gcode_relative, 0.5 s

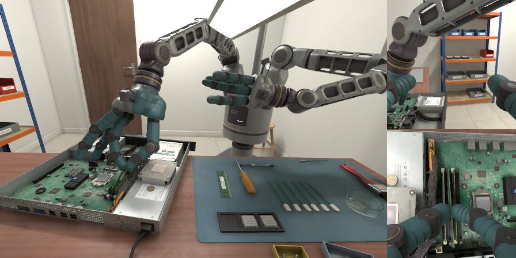R 1045 122 74, 44 16 -88, 54 -84 12, 0, tips 0 -14 231, 37 125 232, 0 11 234, -37 124 232. L 693 147 294, 57 -81 16, -82 -58 0, 117, tips 0 74 232, 37 -164 207, 0 -71 235, -37 -164 207. Camera 1247 565 358, -70 -62 -36, -68 73 4

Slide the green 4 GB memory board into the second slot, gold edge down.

T1 G91 G1 X1.0 Y-1.9 Z-0.6
T2 G91 G1 X0.0 Y0.0 Z0.0 A0.0 B0.0 C0.0 S118.0
